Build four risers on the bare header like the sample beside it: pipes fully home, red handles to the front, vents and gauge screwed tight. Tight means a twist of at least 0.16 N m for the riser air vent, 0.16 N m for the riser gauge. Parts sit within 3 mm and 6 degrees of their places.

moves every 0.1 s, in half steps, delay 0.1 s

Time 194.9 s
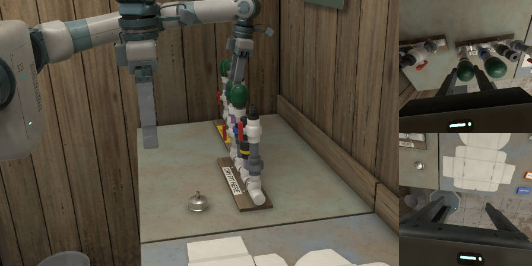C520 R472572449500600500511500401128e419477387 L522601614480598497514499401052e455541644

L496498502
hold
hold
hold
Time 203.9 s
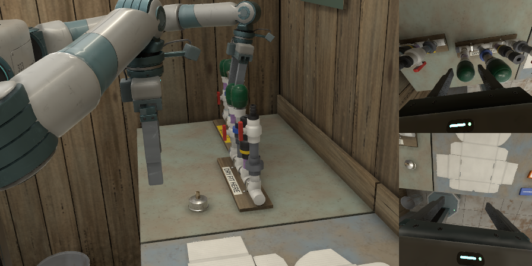C520 R473587443500600500510500400128e440539367 L522604614479598497515500401077e455542644

L497488501
L499460502
L497426501
L492388493e503428483
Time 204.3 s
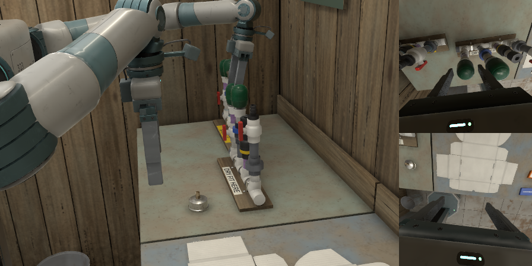C520 R473587443500600500510500400128e440539367 L522601614479598497515500401077e455541644

L482372483e497404482
L457404454500502496500e480412502
L434460427501502494500e469452521
L419524409501500491500e469492533
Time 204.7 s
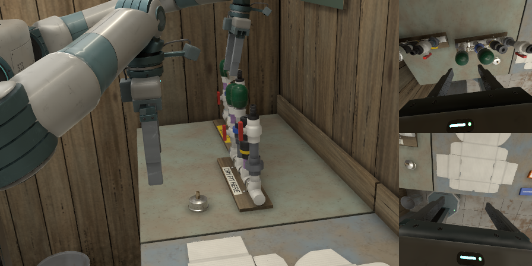C520 R473587442500600500510500400128e440539367 L519583610481598497514500401077e453528643

L417566404501500491500e479518529
L423592402500498493500
L429604399500500493500
L439610393500500493500
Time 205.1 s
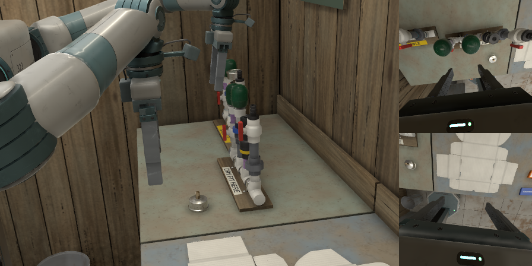C520 R473587443500600500510500400128e440539367 L506594594486599499514501401077e449528648

L449612392500500493500
L456614392500500493500
L463614393498500492500
L465614392499500490500
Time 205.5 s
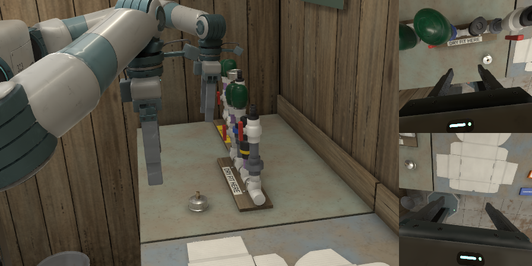C520 R473587442500600500510500400128e440539367 L498612577490600500514501401077e453536646

L467614393499500490500
L467614393501500491500
L466614395501500491500
L468614399501500491500
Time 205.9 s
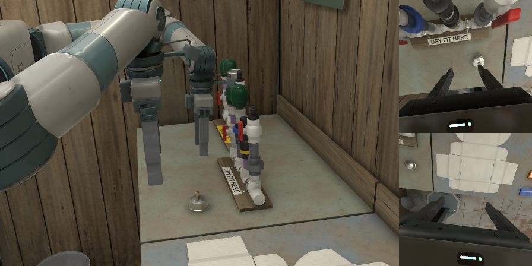C520 R473587442500600500510500400128e440539367 L493632559495600500515501401077e461546637

L471610410500500493500
L479590437499500495500
L486564464
L494538487
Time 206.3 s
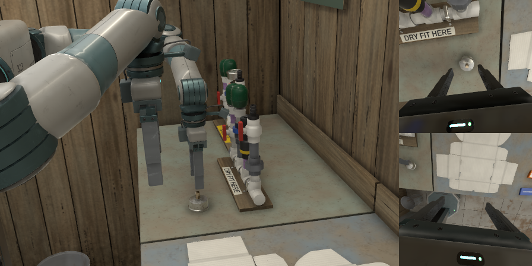C520 R473587442500600500510500400128e440539367 L489649545499600501514501401077e467558624

L497520498
hold
hold
hold
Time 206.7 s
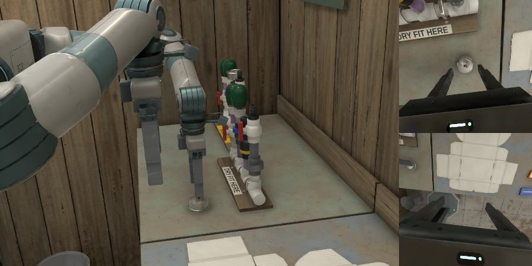C520 R473587442500600500510500400128e440539367 L489653544500600500514500401077e468562623

L497498501
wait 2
L497524501
L499552502e501526491
L499572502e500542484
